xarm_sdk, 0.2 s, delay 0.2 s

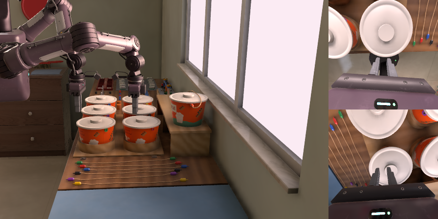R 566 -172 187, 0 0 -100, 38 93 0, 20. L 334 -80 187, -1 0 -100, -35 -94 0, 20. Base. Camera 151 -1678 644, 33 90 -28, 94 -34 2
right.set_servo_cartesian([566.4, -172.4, 187.0, 179.8, 0.0, 157.9])
right.set_gripper_position(158)
left.set_servo_cartesian([333.8, -79.9, 187.0, -179.9, 0.4, -20.4])
left.set_gripper_position(155)
base.move(0.0, 0.0, 0.0)

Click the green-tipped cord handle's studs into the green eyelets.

right.set_servo_cartesian([566.5, -172.7, 186.9, 179.8, 0.0, 157.9])
left.set_servo_cartesian([333.9, -80.2, 186.9, -179.9, 0.4, -20.4])
base.move(-17.7, -105.4, 4.8)
